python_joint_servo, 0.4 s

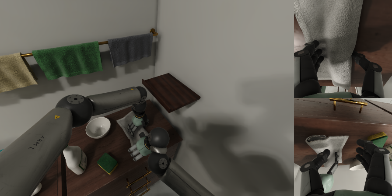R joints 5 9 -46 125 54 -101 -126, 429 -17 89, 30 30 -90, -54 84 10, 69, tips 0 -44 145, 23 43 146, 0 43 146, -23 43 147. L joints 82 -6 -111 52 -68 3 -98, 596 -31 24, 5 1 -100, 36 -93 1, 77, tips 0 31 144, 23 -69 147, 0 -64 147, -23 -61 147. Torso joints 773. Base. Head -8 42. Camera 138 -12 706, 73 -10 -67, -14 -99 0
right.servo_j([0.092, 0.162, -0.794, 2.183, 0.948, -1.764, -2.193])
right.gripper.move(0.069)
right.move_thumb(0.000, -0.044, 0.145)
right.move_index(0.023, 0.043, 0.146)
right.move_middle(0.000, 0.043, 0.146)
right.move_ring(-0.023, 0.043, 0.147)
left.servo_j([1.439, -0.101, -1.940, 0.914, -1.192, 0.058, -1.717])
left.gripper.move(0.077)
left.move_thumb(0.000, 0.031, 0.144)
left.move_index(0.023, -0.069, 0.147)
left.move_middle(0.000, -0.064, 0.147)
left.move_ring(-0.023, -0.061, 0.147)
torso.move(0.773)
base.move(0.000, 0.000, 0.000)
head.move(-0.140, 0.732)

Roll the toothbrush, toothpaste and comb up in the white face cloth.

right.gripper.move(0.070)
right.move_ring(-0.023, 0.042, 0.147)
left.gripper.move(0.081)
left.move_thumb(0.000, 0.030, 0.144)
left.move_index(0.023, -0.068, 0.147)
left.move_middle(0.000, -0.069, 0.147)
left.move_ring(-0.023, -0.069, 0.147)
